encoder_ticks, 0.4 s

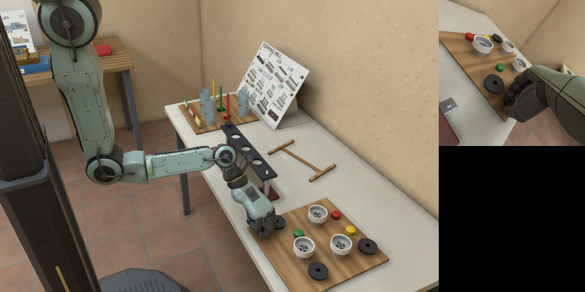R joints 14 -6 99 -34 -71 61, 467 -201 30, 2 -4 -100, 34 -94 5, 22, tips 19 35 149, 31 77 150, 8 75 150, -14 48 73. Torso joints 728. Base. Camera 54 -868 898, 32 75 -58, 92 -40 -2
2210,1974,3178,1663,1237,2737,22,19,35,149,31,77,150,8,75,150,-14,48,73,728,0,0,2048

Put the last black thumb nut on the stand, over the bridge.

2209,1971,3209,1668,1214,2720,7,20,45,147,30,71,149,8,73,149,-14,50,68,728,0,0,2048
